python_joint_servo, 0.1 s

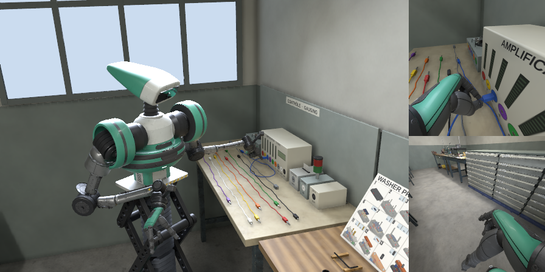R joints -29 18 -36 140 -56 -100 129, 277 -196 91, 60 0 -80, -1 -100 -1, 72, tips 15 -12 123, 15 106 124, 6 43 74, -10 40 66, -22 39 60. L joints -32 23 68 85 -1 -61 108, 1 822 55, 32 49 -81, 84 -54 0, 0, tips 15 -39 124, 16 -54 126, 6 -44 71, -10 -40 63, -21 -39 56. Torso joints 362. Base. Camera 1170 -859 850, -67 68 -30, 72 69 -5
right.servo_j([-0.501, 0.306, -0.627, 2.446, -0.974, -1.744, 2.251])
right.gripper.move(0.072)
right.move_thumb(0.015, -0.012, 0.123)
right.move_index(0.015, 0.106, 0.124)
right.move_middle(0.006, 0.043, 0.074)
right.move_ring(-0.010, 0.040, 0.066)
right.move_little(-0.022, 0.039, 0.060)
left.servo_j([-0.555, 0.400, 1.195, 1.491, -0.015, -1.056, 1.877])
left.gripper.move(0.000)
left.move_thumb(0.015, -0.039, 0.124)
left.move_index(0.016, -0.054, 0.126)
left.move_middle(0.006, -0.044, 0.071)
left.move_ring(-0.010, -0.040, 0.063)
left.move_little(-0.021, -0.039, 0.056)
torso.move(0.362)
base.move(0.000, 0.000, 0.000)

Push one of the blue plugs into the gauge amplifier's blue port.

right.servo_j([-0.496, 0.301, -0.632, 2.442, -0.979, -1.748, 2.248])
right.gripper.move(0.071)
right.move_index(0.016, 0.106, 0.124)
right.move_little(-0.021, 0.039, 0.060)
left.servo_j([-0.520, 0.436, 1.196, 1.439, -0.009, -1.075, 1.891])
left.move_thumb(0.020, -0.078, 0.103)
left.move_index(0.025, -0.015, 0.102)
left.move_middle(0.006, -0.043, 0.068)
left.move_ring(-0.010, -0.040, 0.060)
left.move_little(-0.020, -0.040, 0.055)
